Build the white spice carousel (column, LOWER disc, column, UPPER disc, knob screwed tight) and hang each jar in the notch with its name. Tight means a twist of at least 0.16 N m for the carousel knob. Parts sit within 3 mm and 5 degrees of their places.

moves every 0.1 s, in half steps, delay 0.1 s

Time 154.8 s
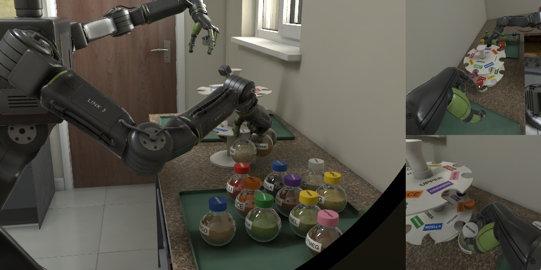C517 R532588541473582550588500547021t515521624i515569626m507545563r490543556l478542551e472571453 L499539633477594474425500566048t515496624i515411626m507457574r490460566l478461559e424515646

hold
hold
R498498498
hold
R495496505
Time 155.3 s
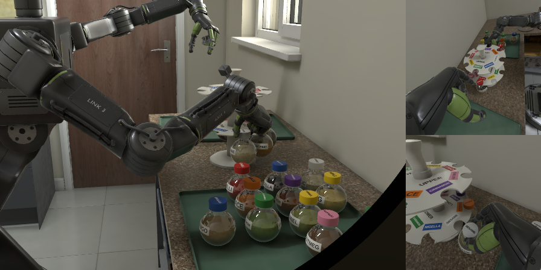C517 R532588540473582550588500547021t515521624i515569626m507545563r490543556l478542551e472571452 L499539633477594474425500566048t515496624i515411626m507457574r490460566l478461559e425515646

R491496518
R489496528
R492496532
R499496531
R509496527
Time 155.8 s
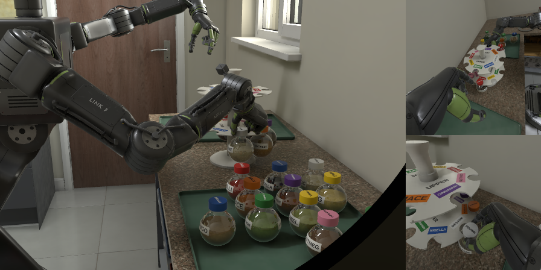C517 R530588547473582550588500547021t515521624i515569626m507545563r490543556l478542551e473571458 L499539633477594474425500566048t515496624i515411626m507457574r490460566l478461559e425515646

R527496524
R549496522
R557498524
R557496532
R547496534500500498500
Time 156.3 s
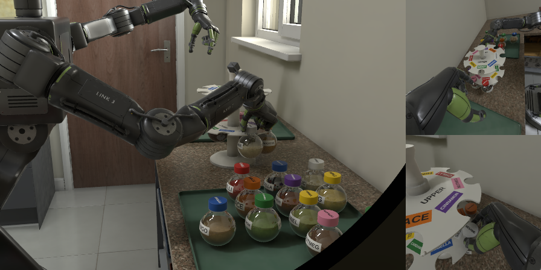C517 R541588555472582550588501548021t516521624i515569625m507545563r490543556l478542551e478563471 L499539633477594474425500566048t515496624i515411626m507457574r490460566l478461559e425515646

R530496531
R515498518
R503498504
R495500497
R495504495
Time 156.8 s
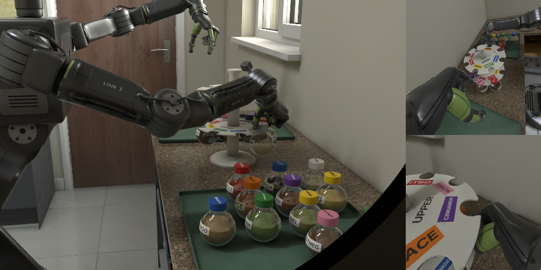C517 R548588561473582550588500548021t515521624i515569625m507545563r490543556l478542551e479559479 L499539633477594474425500566048t515496624i515411626m507457574r490460566l478461559e424515646

R497502496
hold
hold
hold
hold
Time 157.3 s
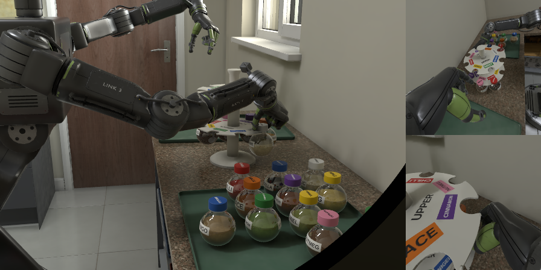C517 R548589560473582550588500547021t515521624i515569625m507545563r490543556l478542551e479559479 L499539633477594474425500566048t515496624i515411626m507457574r490460566l478461559e424515646

Rt500511498i501490498
Rt499500500i500499500
Rt500498500i500502500
Rt500496500i500504500
Rt500491500i500512500m500499503r500499502l500499501
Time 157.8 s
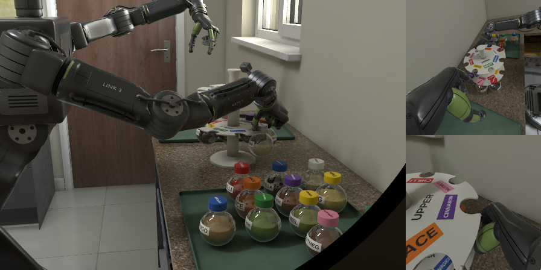C517 R548589560473582550588500547026t515518624i515572626m507545563r490543556l478542551e479559479 L499539633477594474425500566048t515496624i515411626m507457574r490460566l478461559e424515646

Rt500479499i500523499m500499506r501496504l500500503
Rt500480500i500522500m500500506r500499505l500499503
Rt500487500m500500506r500499503l501498506
Rt500496500m500500505r500501504
Rl500500503
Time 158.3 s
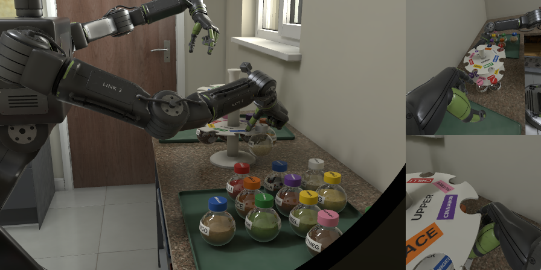C517 R548589560473582550588500547060t515496624i514598626m507544572r490541562l478539557e479559479 L499539633477594474425500566048t515496624i515411626m507457574r490460566l478461559e424515646

R502492491m500500502r500500503l500500502
R511482480
R517478460r500500502
R519478436r500500502
R515486414r500499501
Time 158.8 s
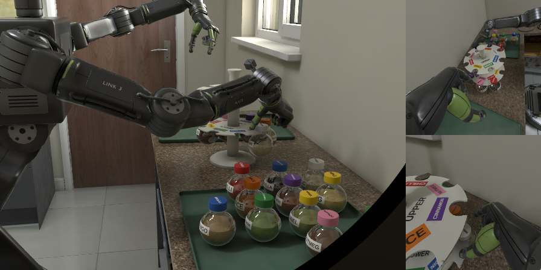C517 R551585552473582550588500547059t515496624i515598626m507544574r490541565l478539559e481557475 L499539634477594474425500566048t515496624i515411626m507457574r490460566l478461559e424515646

R503498404e500510435
R496506401500498502500e493512430
R494506399
R496506401
R496508401500498500500
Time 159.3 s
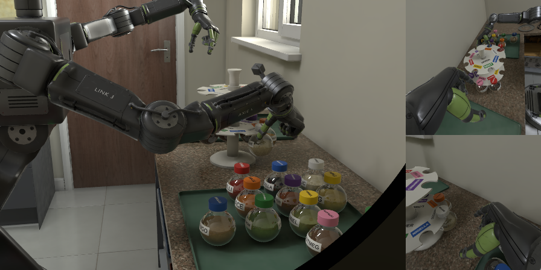C517 R552587523473582550588500548059t515496624i515598626m507544574r490540566l478539559e478561455 L499538633477594474425500566048t515496624i515411626m507457574r490460566l478461559e424515646

R495508403
R495506407
R497508425
R498518456
R498516480
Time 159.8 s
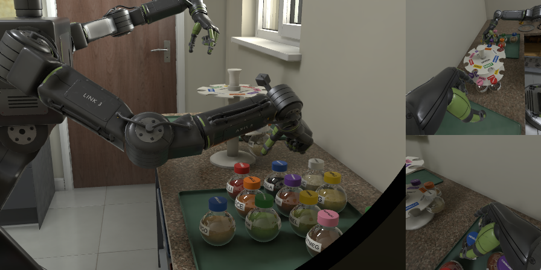C517 R552590505473582550587499549059t515496624i515598626m507544574r490540566l478539559e474564444 L499538633477594474425500566048t515496624i515411626m507457574r490460566l478461559e425515646

hold
R497500496
hold
hold
R497512496t500512500i500490500
R497528496
